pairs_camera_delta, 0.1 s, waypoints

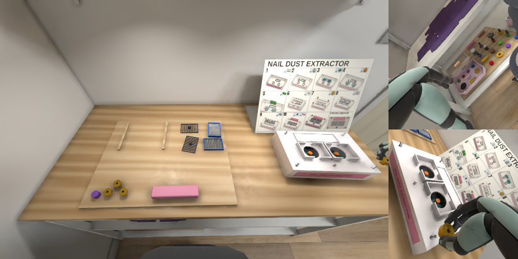R 592 93 444, -1 66 75, -46 -67 58, 16, tips 13 24 104, 21 53 105, 5 52 105. L -331 632 563, 0 66 75, 0 75 -66, 81, tips 13 10 103, 18 -89 104, 3 -89 105. Base. Head 0 38. Camera 1309, 0 -66 -75

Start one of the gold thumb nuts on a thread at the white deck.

R: position x=+1 y=+1 z=+1 rotation rx=-0.3 ry=-0.1 rz=-0.5 grip=-14 thumb thumb_x=+2 thumb_y=+18 thumb_z=-6 index index_x=-2 index_y=-10 index_z=-3 middle middle_x=+0 middle_y=-9 middle_z=-4 | L: position x=-1 y=+0 z=+0 rotation rx=+0.1 ry=+0.2 rz=-0.2 | base forward=+0 left=+0 turn_left=+0.0 | head pan=-0.7 tilt=-0.1
